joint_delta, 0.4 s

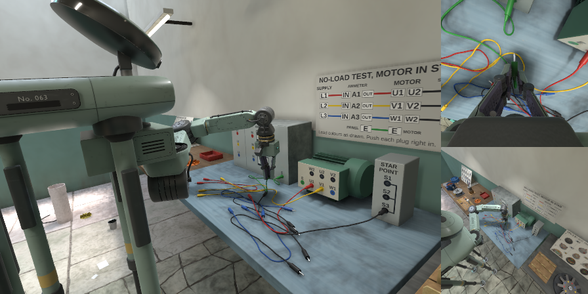R joints -65 103 75 117 -102 -96 -75, 659 42 92, 10 4 -99, 36 -93 -1, 11. Torso joints 594. Base. Camera 39 -646 437, 49 84 -23, 85 -51 -8

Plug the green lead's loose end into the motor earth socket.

R616495512460510512611489
